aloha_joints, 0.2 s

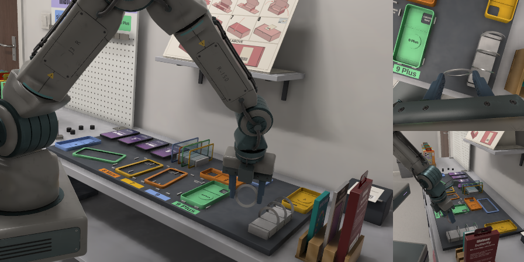R joints 55 35 36 111 -2 32 -69, 533 -160 857, 24 24 -94, 71 -71 0, 54. Torso joints 454. Base. Camera 15 -801 1223, 48 84 -26, 88 -47 9
[0.961, 0.604, 0.628, 1.945, -0.033, 0.564, -1.206, 0.49, 0.454, 0.000, 0.000, 0.000]

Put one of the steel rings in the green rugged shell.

[0.686, 0.564, 0.495, 1.905, -0.241, 0.707, -1.098, 0.47, 0.454, 0.000, 0.000, 0.000]
